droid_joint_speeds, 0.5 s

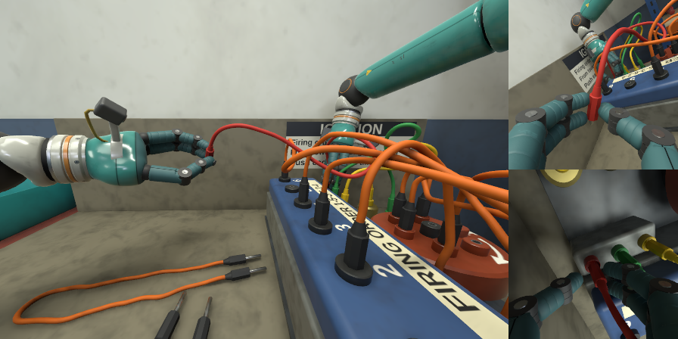R joints 103 48 -102 49 -47 80 31, 595 -220 937, -15 28 -95, -94 26 22, 23, tips 0 -20 146, 12 19 146, -12 21 147. L joints 31 38 -14 114 90 -38 15, 502 59 1023, 46 -89 -6, -74 -34 -58, 9, tips 0 13 146, 12 -11 146, -12 -13 146. Torso joints 468. Base. Head -4 13. Camera 201 -7 1070, 97 -7 -23, -7 -100 0

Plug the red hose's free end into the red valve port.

[0.09, 0.07, 0.02, 0.03, 0.00, 0.10, 0.03, 0.83, 0.000, 0.000, 0.000, 0.000, -0.002, 0.002, 0.000, 0.000, 0.000, 0.00, 0.00, 0.00, 0.00, 0.00, 0.00, 0.00, 1.00, 0.000, 0.000, 0.000, 0.000, 0.000, 0.000, 0.000, 0.000, 0.000, 0.000, 0.000, 0.000, 0.000, 0.00, 0.00]
